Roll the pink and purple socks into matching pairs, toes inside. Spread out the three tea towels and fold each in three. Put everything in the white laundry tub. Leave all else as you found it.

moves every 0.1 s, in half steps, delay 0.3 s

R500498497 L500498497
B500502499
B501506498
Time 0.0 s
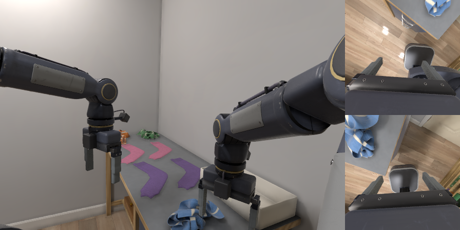C509 R533583357500600500581500441110e543497284 L451566380500600500581500441110e404491319

B503511496
B505517494
R500500500 B506524491
B507529490
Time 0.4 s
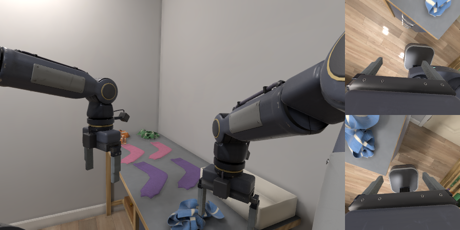C509 R532583358500600500581500441110e541497286 L450566381500600500581500441110e402491322

B508534488
B509538486
B511543484
B512549482
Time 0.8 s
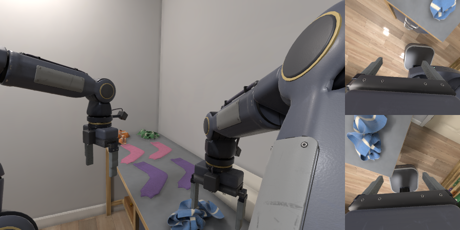C509 R526583366500600500579500438110e534497293 L446566392500600500579500438110e396491333

B513552481
B514557479
B516560478
B517563477
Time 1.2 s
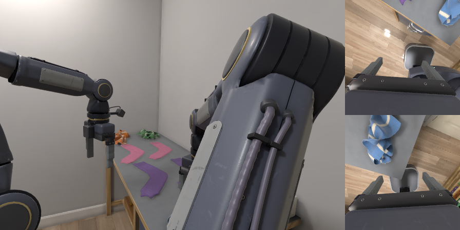C509 R518583379500600500575500434110e521498306 L439566409500600500575500434110e386491353

B516564477
B516566476
B518568474
B519570474
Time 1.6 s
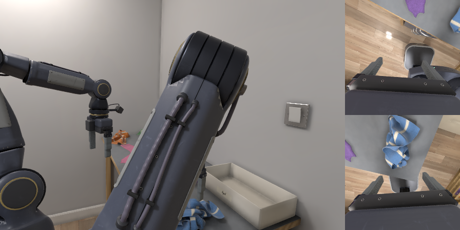C509 R508583398500600500571500429110e506498324 L431566433500600500571500429110e374491381

B519572474
B518571474
B518569474
B518571474
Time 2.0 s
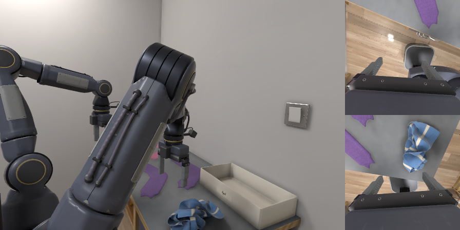C509 R498583418500600500565500424110e491498345 L424566460500600500565500424110e364491412

B518569475
B517567476
B516564476
B516561477
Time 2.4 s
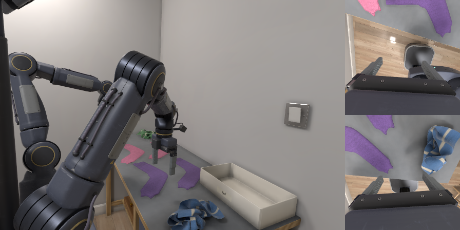C509 R490583440500600500558500419110e477498368 L419566487500600500559500419110e355491444

B515559478
B514556480
B513552482
B512548483
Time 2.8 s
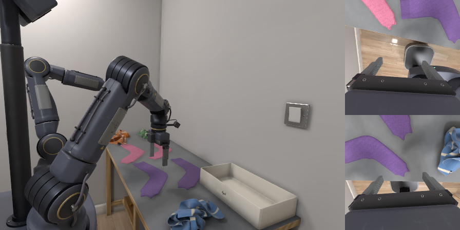C509 R484583460500600500552500415110e466497389 L417566512500600500553500415110e350491474

B511543484
B510539485
B508533487
B507528490
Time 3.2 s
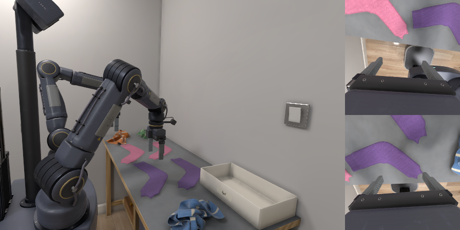C509 R480583476500600500548500412110e458497405 L416566531500600500548500412110e347491497

B506523492
B504517494
B502512495
B501506498
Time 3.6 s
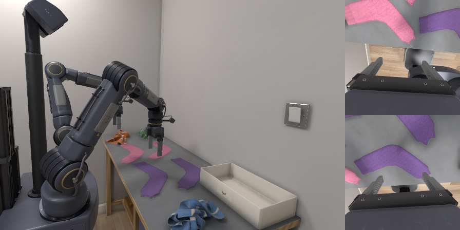C509 R479583485500600500545500411110e454497416 L416566543500600500545500411110e347491511

hold
hold
hold
hold
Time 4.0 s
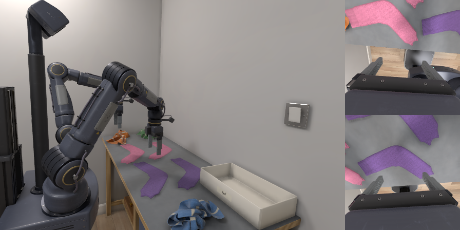C509 R478583488500600500544500410110e453497418 L416566546500600500544500410110e346491514

R504498498500504500460 L514500498500500500460
R511500495500506500460 L531504498500500500460
R520502492500512500460 L553508499501498498460
R526502492500516500500 L570512499
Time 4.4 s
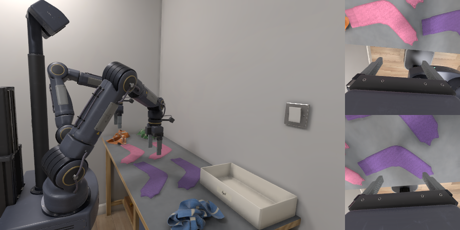C509 R478583488500600500543500410110e453498418 L417566545500600500544500410110e347491515

R531504491500518500460 L581516497501498498460
R534508490500518500460 L587520499501498498460
R533512489501520498471 L587524499501498498470
R533514489501522498500 L587528499501498498500
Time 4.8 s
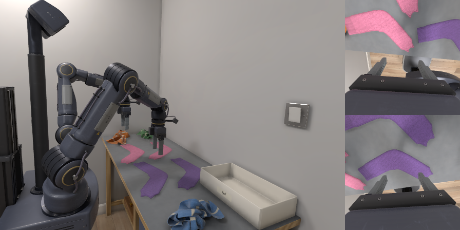C509 R484584486500600500533500406073e455498419 L432569546500600500546500411075e360491521

R533516489500520500500 L584530499501496498500
R534518490500520500500 L583532501502496497500
R533520489500520500500 L580534501
R533520489500520500500 L579534500500498497500
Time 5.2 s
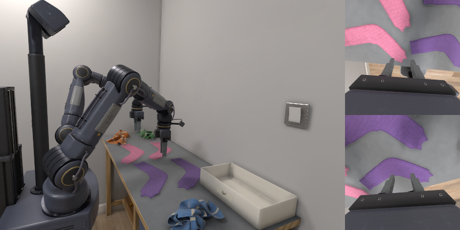C509 R492587484500600500518500402044e457500420 L451575546501600501547500412045e378493528

R531522491500520500500 L578538502500498497500
R531524491501520498500 L575540502502498497500
R531526488501520498500 L572540503502498497500
R531528488500520500500 L572540503
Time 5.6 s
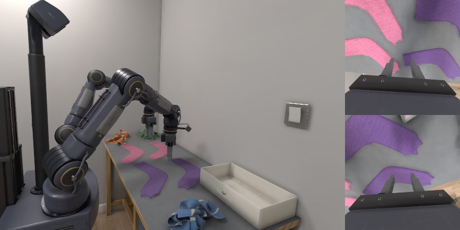C509 R499592482500600500503500400044e460503422 L469583546502600501549500413045e395500531

R530528489500520500500 L570542502501498498500
R530530489500520500500 L570546502502496497500
R530530489500520500500 L568546502
R530530489500520500500 L566546504501498498500
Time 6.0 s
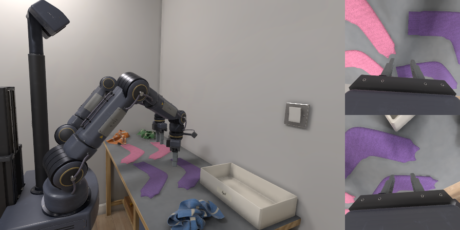C509 R506599480500600500487500401044e464506424 L486593547503600502550500414045e411509533

R530534489501518498500 L565548505501498498500
R528540488501516498500 L564552504501496496500
R527542490500514500500 L555552503
R524542490500512500500 L549552504502498497500
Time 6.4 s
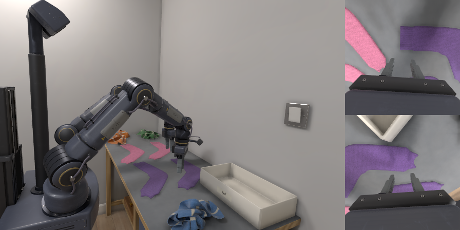C509 R513606478500600500473500404044e468510426 L501604548504600503552501415045e425521532

R517534493500510500500 L536542504
R511522495500506500500 L522526501501498498500
R502510497 L509510501
R500502497
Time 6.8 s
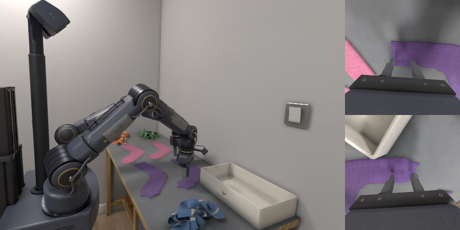C509 R519615476499600500464500407044e472515428 L512615549505600504554500416045e435534530

L498498499
hold
hold
hold
R497496500 L496496499
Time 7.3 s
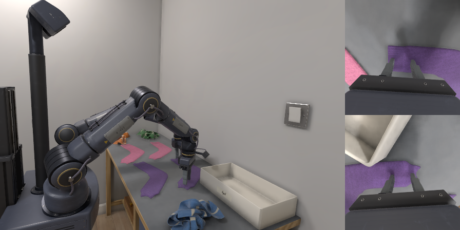C509 R520617476499600500463500407044e473516428 L513617549506600504554500416045e436536530

hold
hold
L498498499
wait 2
R498500499 L498500499
R498504499 L498504499
R497508498 L498508499
R498510499 L498508499
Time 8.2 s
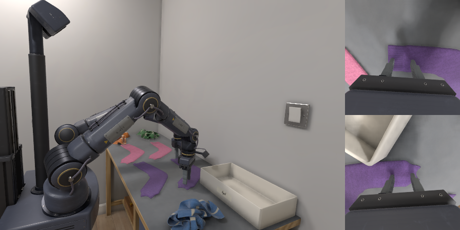C509 R519616476499600500463500407044e473516428 L513616549506600504554500416045e436536530

R498508499 L498508499
R498508499 L497508500
R498508499 L497510500
R498510499 L498510499
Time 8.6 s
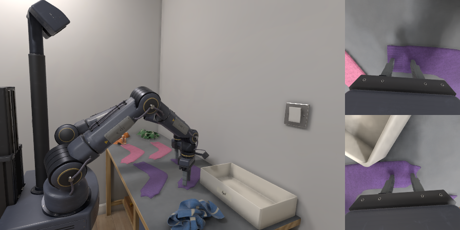C509 R519618476499600500463500407044e473517429 L513618549506600504554500416045e436537530

R498498499 L498498499
hold
hold
hold
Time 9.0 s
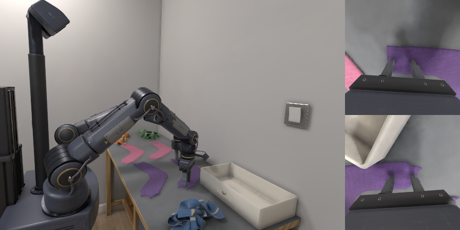C509 R519619476500600500463500407044e473517429 L513619549506600504554500416045e436537530

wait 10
R498502499 L498502499
R498504499 L498504499
hold
R498504499 L498504499
L498506499
hold
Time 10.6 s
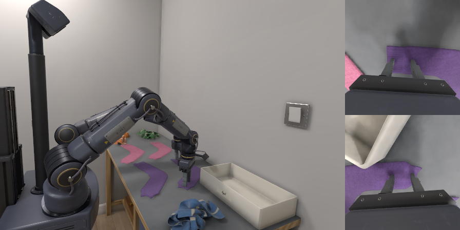C509 R519619476500600500463500407044e473517429 L513619549506600504554500416045e436537530

hold
R499506502498502499496 L498506499500500500496
R499506504 L501506496
R501504506500500500496 L503506492500500500496
R503504510502500501505 L503506490500500500496
R503504510500500500505 L504506488
R503504510500500500505 L504504488500500500496
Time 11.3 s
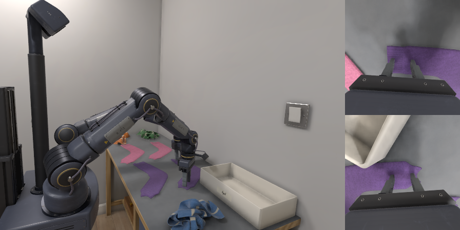C509 R519619476500600499462500407044e473518430 L513619548506600504554500416041e437538530

R501504508500500500505 L505504486
R501504508500500500505 L505506489500500500496
R501504506500500500505
R500504503500500500505 L499504494498500499496
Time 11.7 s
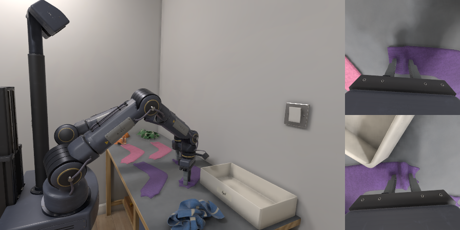C509 R520619478500600500462500407030e474519431 L514619547506600504554501416033e437538529

R497504500500500500505
R498504499500500500505 L498506499500500500496
R497504498500500500505
R497506498500500500505 L497506498500500500496
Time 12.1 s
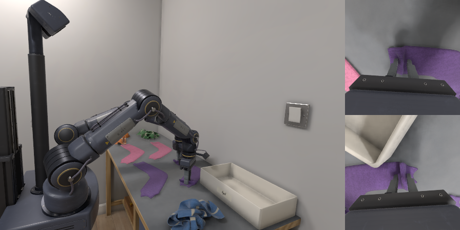C509 R521619479500600500463500407020e474519432 L515619546506600504555500416025e438538529

R497506498500500500505
R498504499499500502505 L498506499500500500496
R497504498499500502505
R498506496500500500505 L497506498500502500496
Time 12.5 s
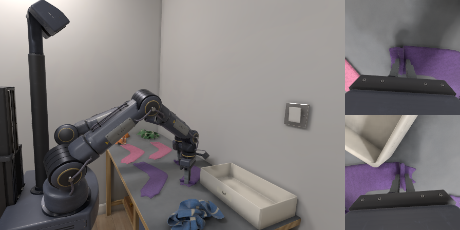C509 R521619479501600500463500407011e474519431 L515619546506600504555500416017e438538529

R498506496500500500505
R498504496500500500505 L497506500499500502497
R498506499499500502505
L497506498500500500497
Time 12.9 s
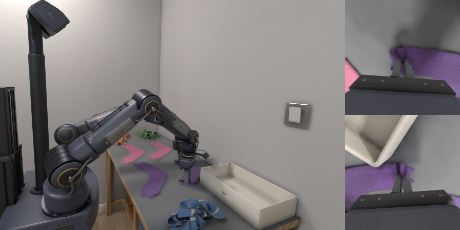C509 R521619479500600500463500407004e474519431 L515619546507600504554500416010e438538529

hold
hold
hold
R498494496 L498496499
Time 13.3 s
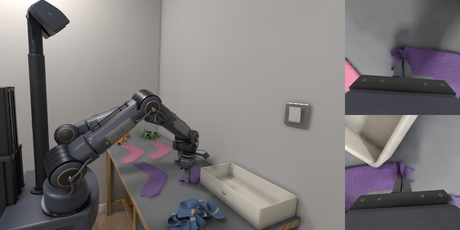C509 R521619479500600500463500407004e474519432 L515619546506600504554500416003e438538529

R497482498 L497482498500500500505
R498462499 L497462498500500500500
R498448499501502498500 L497446498
R498442499 L498442499
R498444499 L498444499
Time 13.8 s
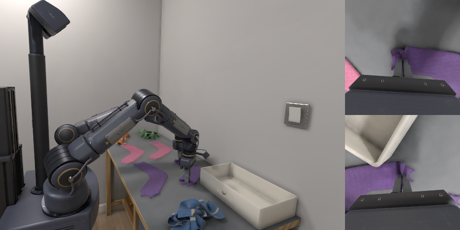C509 R521617479499600500463500407004e473518431 L515617546506600504554500416003e437536528

R498452499500498500500 L497454498
R497464498500496500500 L495464496500496503500
R494468495500494500500 L488466496498494503500
R487472491498494499500 L480472490498492503500
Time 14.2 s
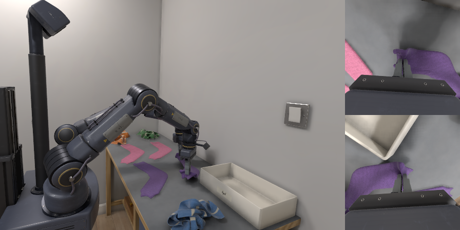C509 R521605479500600500462501407004e470513428 L515605546506600504554500416003e435532527

R481474486498492499500 L469474485499492502500
R476474482500492500500 L459474478499492502500
R471476479500492500500 L452476475498492503500
R466480475500492500500 L447480471498492503500
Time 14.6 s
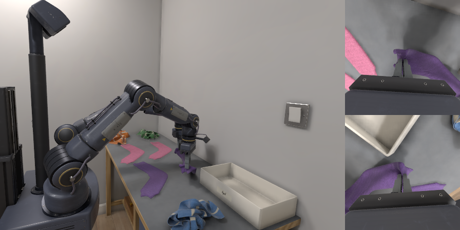C509 R519599478501600500466500406004e467509425 L512599544504600503558500419004e433527527

R461484472499492502500 L439484468498492503500
R458486470499492502500 L434484465498492503500
R458488470500492500500 L434488465498492503500
R461492472500492500500 L436492469498492503500
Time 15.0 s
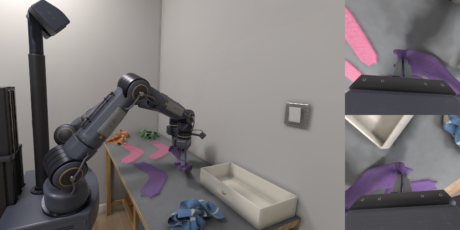C509 R513594473501600500472500404004e462503419 L502594539502600502563500422004e423515526

R469496478500494500500 L449496475
R477498484 L466498483499496502500
R489498492500498500500 L483498490
hold
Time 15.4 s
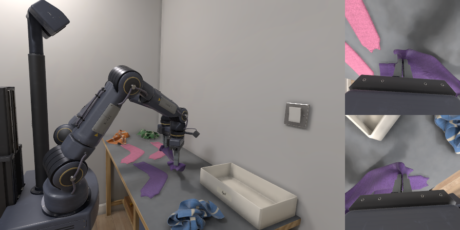C509 R504592467500600500478500402004e457499413 L488592532500600500567500426004e413506525

hold
hold
hold
hold
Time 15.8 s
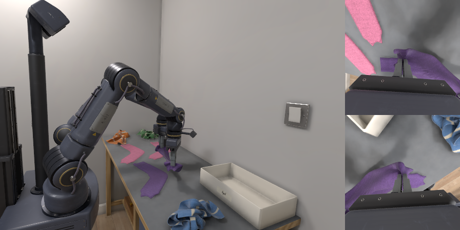C509 R502592465500600500479500402004e456498412 L485592530499600500568500427004e412505525

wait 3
R498506499 L497506500
R498514499 L497514500
R496524499 L496524499501500498500
R493530500 L494530498
R490532497 L490530497
R485528497 L485526497
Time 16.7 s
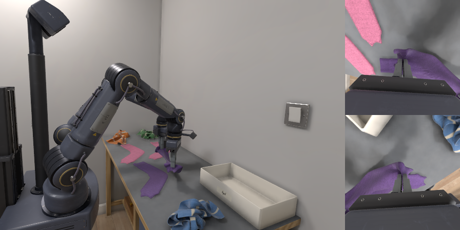C509 R502595465500600500479500402004e457499413 L485595530500600500568500427004e413506525

R475522494 L473522493
R464520491 L465520490
R459518488 L461518489
R461520486 L459520488
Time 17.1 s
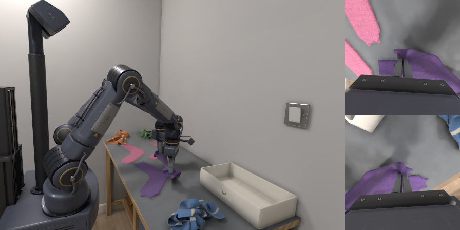C509 R499602465500600500479500402004e458499414 L481602529500600500568500427004e412505526

R464520489 L463520490
R464520491 L465522490
R465522490 L465520490
R467522491 L465520490
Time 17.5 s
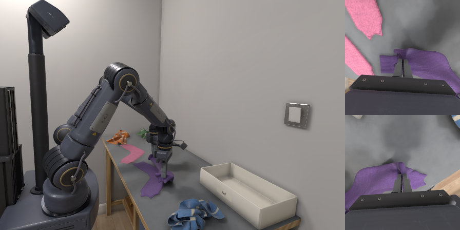C509 R490606462500600500479500402004e455498413 L473606527500600500568500427004e408503526

R467524491 L467524491
R471524492 L471526492
R474526491 L473526493
R476524492 L476524495
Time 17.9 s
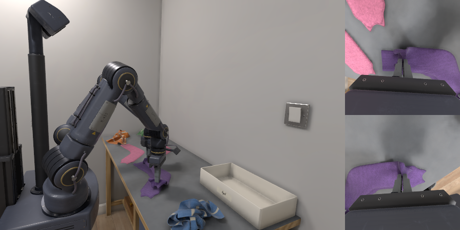C509 R483611461501600500479500402004e454497414 L466611525500600500568500427004e406502526

R482518494 L482518494
R488512496 L488512496
R494506498
hold
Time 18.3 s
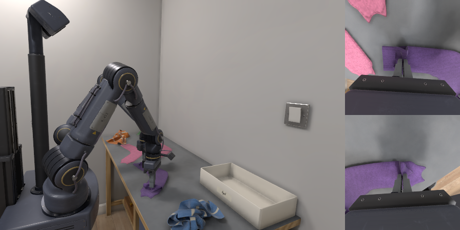C509 R479617459501600500479500402004e454497416 L461617524500600500568500427004e406502526

hold
hold
L498500499
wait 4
R498502499 L498500499
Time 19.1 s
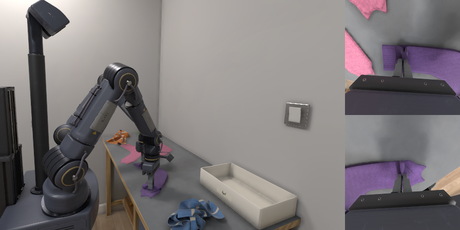C509 R478617459500600500479500402004e454498416 L461618524500600500568500427004e406502526

L498502499
R498500499
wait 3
R496500492500500500540 L494498505500500500540
R495500484500500500540 L487498511500500500540
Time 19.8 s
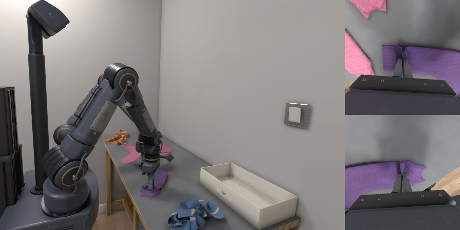C509 R478618459500600500479500402004e454498416 L461618524500600500568500427004e407502526

R494500481500498500540 L485500514500500500540
R495500479500498500540 L485500514500500500534
R496498485500500500527 L490498507
L496498502
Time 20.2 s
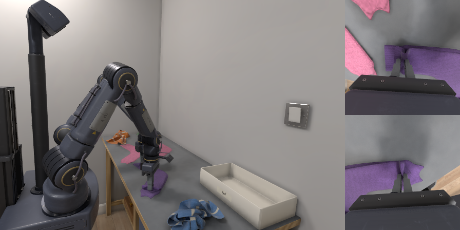C509 R477618457500600500479500402019e454497415 L459618526500600500568500427026e405502527

hold
R498500499
hold
hold
hold
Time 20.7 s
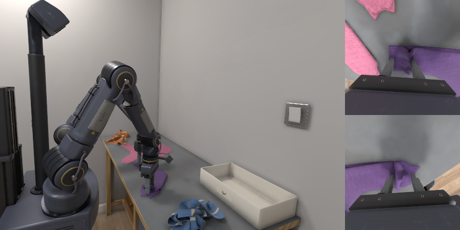C509 R477618455500600500480500402046e454497413 L458618527500600500568500427046e404502527

hold
L495496504
L489492509
L484492515
L478494521
L474494526
L470494528
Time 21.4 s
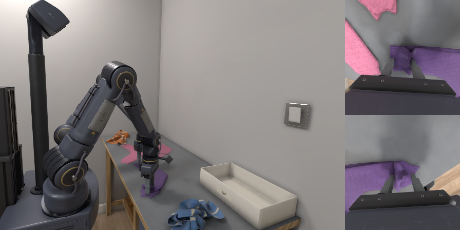C509 R477618455500600500480500402046e454497413 L456617529500600500568500427046e402501528

L472488529
L475482524
L479474519
L483468517
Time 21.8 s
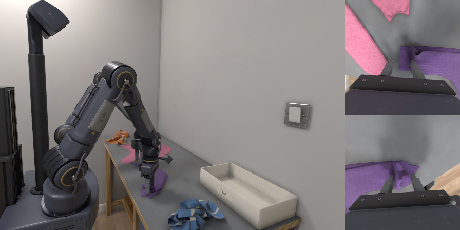C509 R477618455500600500480500402046e454497413 L451616534500600500568500427046e397499530

L485462514
L485460514
L483464513500504500500
L482466514500508500500
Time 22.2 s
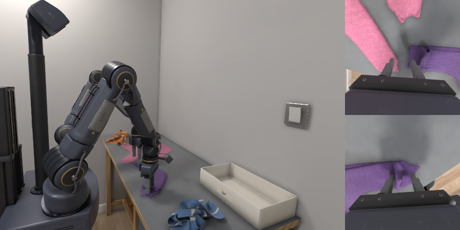C509 R477618455500600500479500402046e454497413 L447610539500600500568500427046e389497530

L479468515500512500500
L477468515500514500500
L475470514500512500500
L475470514500512500500
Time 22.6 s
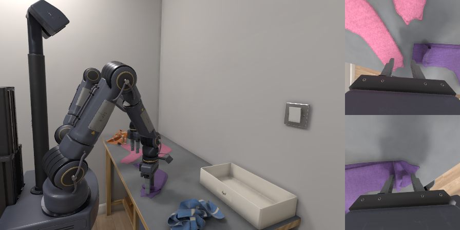C509 R477618455500600500479500402046e454497413 L443602542500600500565500424046e382495529

L475472511500512500500
L477476511500512500500
L481482509502510501500
L486488505
